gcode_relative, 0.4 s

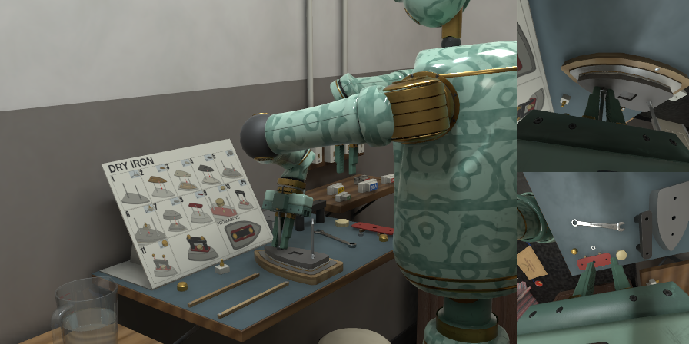R 377 -248 182, 0 2 -100, 98 -20 -1, 28. L 427 39 53, 3 39 -92, -100 7 0, 12. Base. Camera -249 1285 525, 49 -84 -21, -87 -50 -3

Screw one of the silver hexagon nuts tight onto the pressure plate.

T2 G91 G1 X-0.1 Y0.6 Z-0.2 A-0.4 B0.1 C-46.2 S8.5
